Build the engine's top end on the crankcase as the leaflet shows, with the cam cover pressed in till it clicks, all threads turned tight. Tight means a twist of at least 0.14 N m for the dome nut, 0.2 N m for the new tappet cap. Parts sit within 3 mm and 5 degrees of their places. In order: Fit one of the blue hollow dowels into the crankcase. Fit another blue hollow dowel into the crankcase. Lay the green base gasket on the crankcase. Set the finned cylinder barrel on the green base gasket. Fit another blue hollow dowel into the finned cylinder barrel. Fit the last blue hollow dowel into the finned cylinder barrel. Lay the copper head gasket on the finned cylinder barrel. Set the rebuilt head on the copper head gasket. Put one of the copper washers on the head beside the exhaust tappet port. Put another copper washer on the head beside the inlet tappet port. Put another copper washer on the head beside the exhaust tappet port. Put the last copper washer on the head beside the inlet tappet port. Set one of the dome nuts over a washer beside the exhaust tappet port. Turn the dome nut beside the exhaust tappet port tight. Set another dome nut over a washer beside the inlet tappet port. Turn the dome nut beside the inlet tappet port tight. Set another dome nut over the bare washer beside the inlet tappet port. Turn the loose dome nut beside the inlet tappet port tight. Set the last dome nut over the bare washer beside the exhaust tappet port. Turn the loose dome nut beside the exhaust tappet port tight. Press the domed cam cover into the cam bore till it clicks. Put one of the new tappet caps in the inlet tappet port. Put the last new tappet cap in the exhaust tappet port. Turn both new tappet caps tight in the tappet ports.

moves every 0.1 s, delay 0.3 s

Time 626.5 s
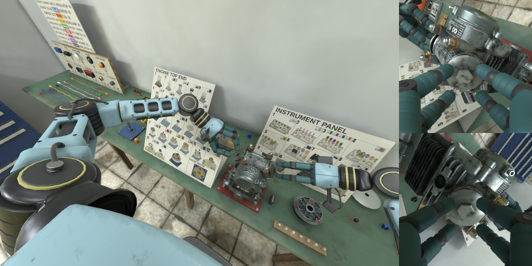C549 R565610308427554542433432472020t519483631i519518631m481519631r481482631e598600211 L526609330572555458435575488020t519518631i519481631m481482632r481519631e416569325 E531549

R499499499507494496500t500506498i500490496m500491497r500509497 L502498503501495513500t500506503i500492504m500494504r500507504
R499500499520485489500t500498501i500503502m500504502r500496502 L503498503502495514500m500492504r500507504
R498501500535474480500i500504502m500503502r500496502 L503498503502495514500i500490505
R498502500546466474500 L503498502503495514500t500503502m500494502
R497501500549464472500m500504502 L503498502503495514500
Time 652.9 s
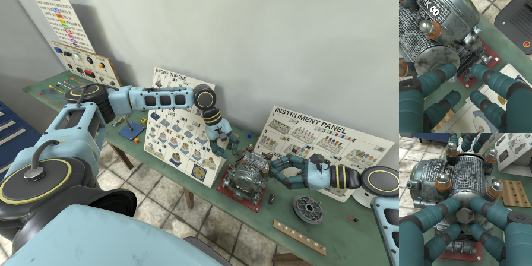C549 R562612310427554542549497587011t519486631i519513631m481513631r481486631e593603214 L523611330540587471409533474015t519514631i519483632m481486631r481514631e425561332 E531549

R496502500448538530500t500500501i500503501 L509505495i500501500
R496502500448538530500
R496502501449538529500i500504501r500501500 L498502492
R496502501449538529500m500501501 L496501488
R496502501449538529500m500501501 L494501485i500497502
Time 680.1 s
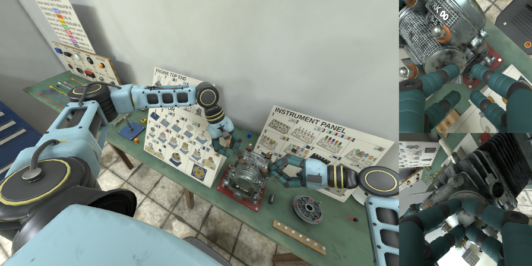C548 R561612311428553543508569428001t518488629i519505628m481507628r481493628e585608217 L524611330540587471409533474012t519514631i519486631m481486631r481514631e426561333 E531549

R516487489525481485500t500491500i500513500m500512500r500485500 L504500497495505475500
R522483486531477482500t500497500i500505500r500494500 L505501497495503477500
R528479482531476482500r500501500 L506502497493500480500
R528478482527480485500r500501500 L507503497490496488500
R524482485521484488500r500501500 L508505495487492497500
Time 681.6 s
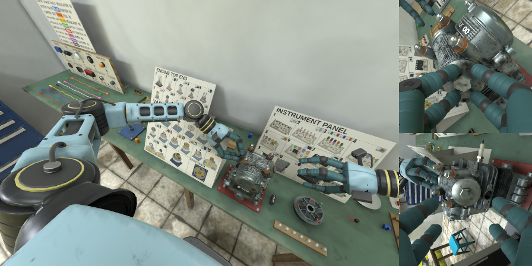C549 R577601301428555542555583487060t518462631i519538631m481538631r481461631e595603211 L532613327573553458433566466012t519514631i519485631m481487630r481514631e420570327 E531549

L505503494516512492500i500503500m500496502
L505503493513510493500
L505503493510507496500i500505500m500495502
Lt500501500m500494502
L505503493t500502500i500506500r500499499
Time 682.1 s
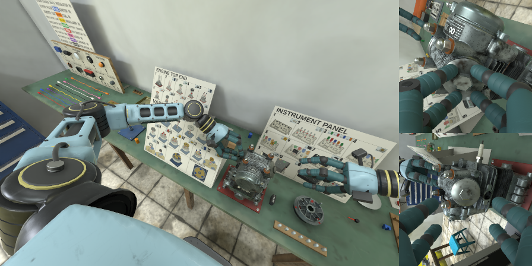C549 R577601301428555542555583487060t518462631i519538631m481538631r481461631e595602211 L532613327573553458438578491014t518513631i519483631m481489630r481514631e420571326 E531549

Lm500493502
hold
L504504493501502501500i500506500
hold
Lt500498499i500507498m500507498r500496499
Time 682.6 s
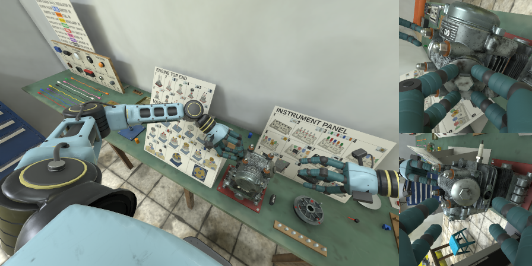C549 R577601301428555542555583487060t518462631i519538631m481538631r481461631e595603211 L532612327574553458442581501014t518514631i519485631m481485632r481514631e420572326 E531549

Lt500493497i500513495m500515494r500490496
Lt500489496i500518492m500521491r500484493
Li500518492
R502500498 L503505494r500491496
R502501498 Lt500498500i500504499m500509497r500498500e503498502
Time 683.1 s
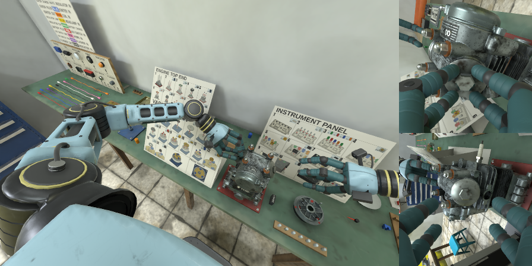C549 R576601301428555542555583487060t518462631i519538631m481538631r481461631e595603211 L532612327574553458442582501011t518513630i519486631m481485631r481511630e420572326 E531549

Lt500500501i500501500m500506498r500501501
Lt500502502i500499501m500504500r500504502
Lt500504502i500498501m500502500r500505502
Li500497501m500501500r500505502
L503504495t500505502i500496502m500500501r500505502
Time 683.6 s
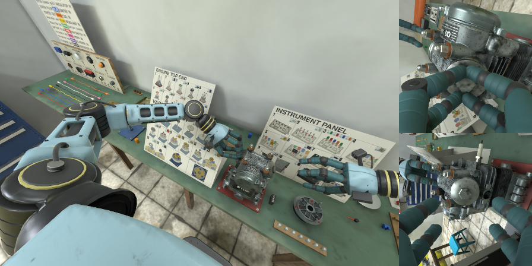C549 R577602301428554542555583487060t518462631i519538631m481538631r481461631e595603211 L532612327574553458442582502000t518507628i519494628m481490629r481503627e420571326 E531549

L501502496i500495502r500505502
L498500498t500505502m500500501
L495497499
L494495500r500502501
L494495501t500502501i500496501m500498501r500503501
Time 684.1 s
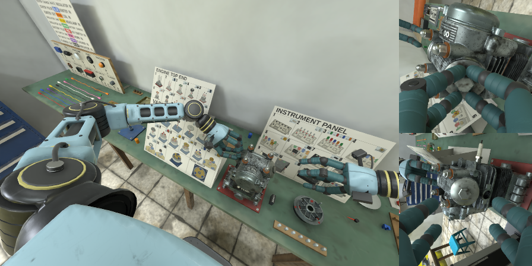C549 R577602301428555542555583487060t518462631i519538631m481538631r481461631e595603211 L532613327573554458442581502000t519509629i519493629m481488630r481509629e420571326 E531549

hold
hold
hold
hold
hold
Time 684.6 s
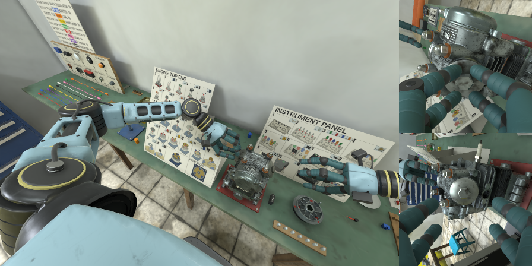C549 R576602301428554542554583487060t518462631i519538631m481538631r481461631e594603211 L529611328572554457441581502010t518513631i519487631m481487631r481513631e418570326 E531549

hold
L500499498
L501499497
L501499497
hold
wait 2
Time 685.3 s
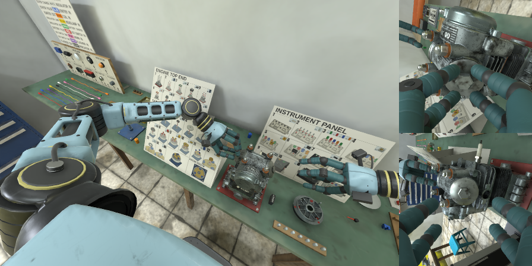C549 R576602301428554542554583487060t518462631i519538631m481538631r481461631e594603211 L529611328572554457441581503011t518514631i519486631m481486631r481513631e418570326 E531549

L499499499495496502500
L500500499490492506500
L500500498482487510500
L500500498478484513500
L501501498478483513500
L503502497482486511500
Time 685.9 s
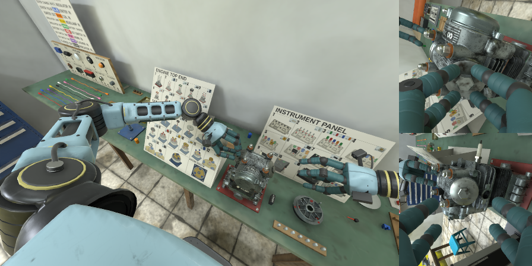C549 R576602301428554542554583487060t518462631i519538631m481538631r481461631e594603211 L529611327573554458439579496011t518514631i519486631m481486631r481513631e418570326 E531549

L506504495489491506500
L508505494
L507506494
L507506494500501500500
L508506494502503499500r500501501
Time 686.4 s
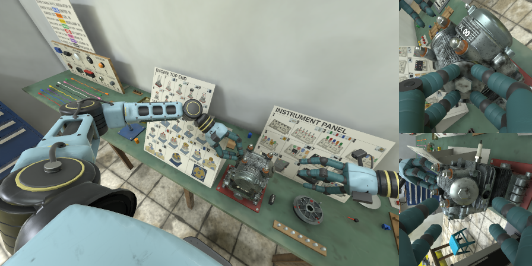C549 R576602301428554542554583487060t518462631i519538631m481538631r481461631e594603211 L531612327573554458432562461011t518514631i519486631m481486631r481513631e419569326 E531549

L508506494506506497500r500502501
L508506494509509495500
L507505494512510494500e505502502
L507505493513511493500t500501500r500502502
L507505493514512492500i500501500m500499502
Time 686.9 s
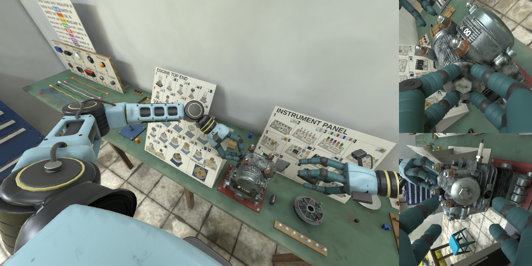C549 R577602301428555542555583487060t518462631i519538631m481538631r481461631e596603211 L532612327573554459432564463011t519514631i519486631m481486630r481513630e421570327 E531549

L508505493515512492500t499502500i500502500m500498502
L508504492514512492500
L508504491512510494500t499502501i500504500m500496503
L508504491510508495500m500495503
Lm500494503
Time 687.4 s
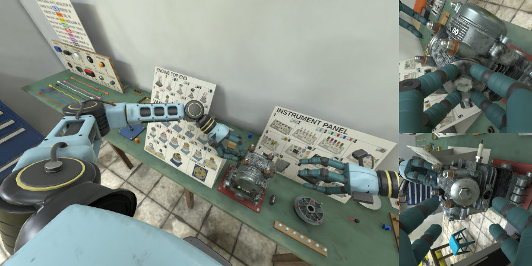C549 R577601301428555542555583487060t518462631i519538631m481538631r481461631e596603210 L532612327573554458436576486013t519513631i519484631m481488630r481515631e421570326 E531549

Lt500499500i500505499m500493503r500499500
Li500506499m500492503r500498500
Lm500491503
Li500507499m500490503r500497500
L507504491t500506500i500501499m500483503r500503500
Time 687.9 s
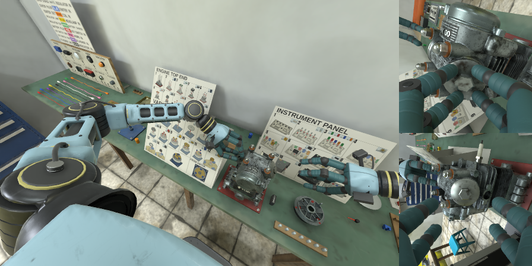C549 R577601300428555542555583487060t518462631i519538631m481538631r481461631e596603210 L532612327574554459441581500015t518514631i519483632m481490630r481516632e421571326 E531549

L506503492t501520499i500487499m500468500r500517499
L504501493500502501500t501530498i500477499m500457498r500528498
L499497496498500502500t500520499i500474499m500456496r500531498
L492493501495497503500t500508500i500475499m500473496r500529498
L486486506491494505500i500491500m500475498r500508500
L482482508488492507500t500498501i500500501m500490500r500497501
L476477508489493506500i500505501m500509503r500492502
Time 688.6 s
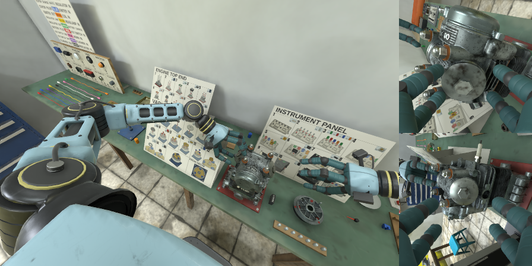C549 R577601301428554542554583487060t518462631i519538631m481538631r481461631e595603211 L531612326573554458440580499060t519540630i519464631m481462630r481539630e419571326 E531549

R499499499 L472471506492495504500m500516502r500493501
L470467504496497502500m500515502
L470466503
L476472502
L483480501
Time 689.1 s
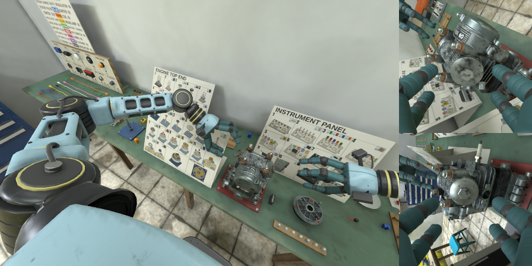C549 R576601301428554542554583487060t518462631i519538631m481538631r481461631e594603211 L521603330573554458435573481061t519538631i519461631m481456631r481539631e412566324 E531549

L491489500
hold
hold
hold
hold
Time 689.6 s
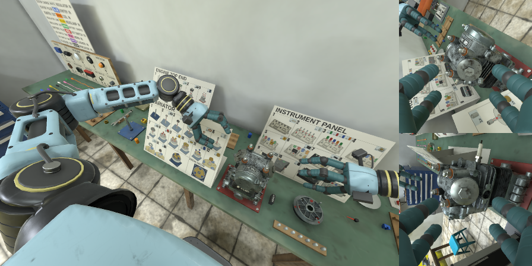C549 R577601301428554542554583487060t518462631i519538631m481538631r481461631e594603211 L513593331573554458434573480060t519538631i519462631m481462631r481538631e405560319 E531549

hold
hold
hold
hold
hold
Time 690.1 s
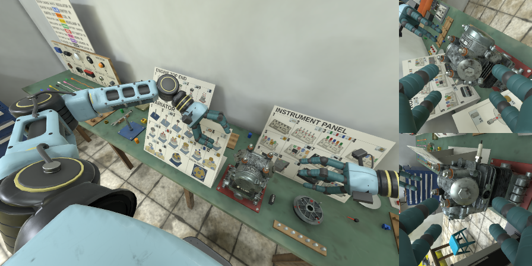C549 R576601301428554542554583487060t518462631i519538631m481538631r481461631e594603211 L513593331573554458434573480060t519538631i519462631m481462631r481538631e404560319 E531549

hold
hold
hold
hold
hold
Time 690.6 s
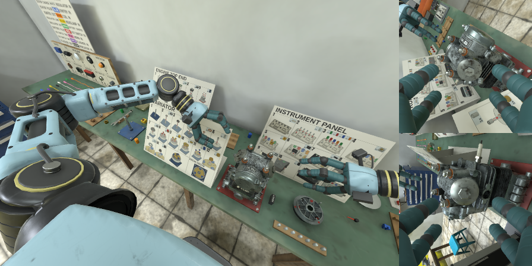C549 R576601301428554542554583487060t518462631i519538631m481538631r481461631e594603211 L513593331573554458434573480060t519538631i519462631m481462631r481538631e404560319 E531549

done
